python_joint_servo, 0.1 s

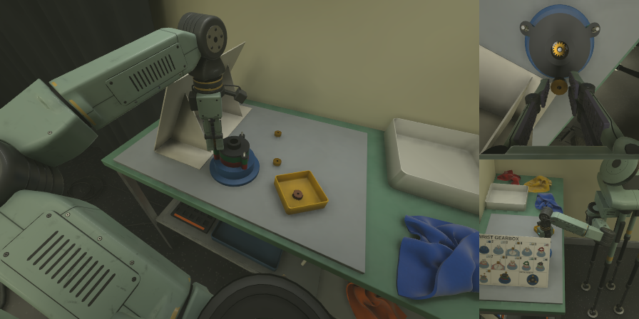R joints -88 112 71 106 63 101 44, 602 217 128, 0 0 -100, -92 -38 0, 31. Torso joints 577. Base. Head 18 45. Camera 233 25 459, 67 22 -71, 31 -95 0
arm.servo_j([-1.542, 1.949, 1.238, 1.846, 1.106, 1.763, 0.763])
arm.gripper.move(0.031)
torso.move(0.577)
base.move(0.000, 0.000, 0.000)
head.move(0.314, 0.786)

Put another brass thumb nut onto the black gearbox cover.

arm.servo_j([-1.546, 1.958, 1.244, 1.846, 1.100, 1.754, 0.278])
arm.gripper.move(0.021)
head.move(0.313, 0.786)
